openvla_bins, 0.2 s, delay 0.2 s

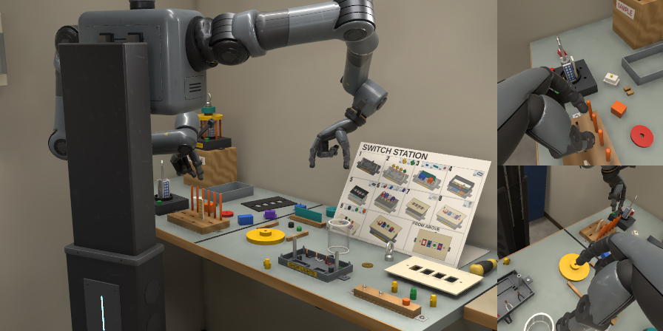R 227 -5 1587, -8 99 -10, -91 -3 42, 53, tips 17 -1 124, 28 94 125, 6 44 75, -13 40 66. L -172 32 1829, 37 84 40, 69 4 -72, 15, tips 16 -25 123, 25 -68 125, 6 -44 75, -13 -40 67. Base. Camera 581, -1 -98 -21

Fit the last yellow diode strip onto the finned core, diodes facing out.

128 128 128 128 128 128 142 128 128 128 128 128 128 128 128 128 128 128 128 132 137 118 128 115 125 40 128 128 128 128 128 128 128 128 128 128 128 128 128 128 128
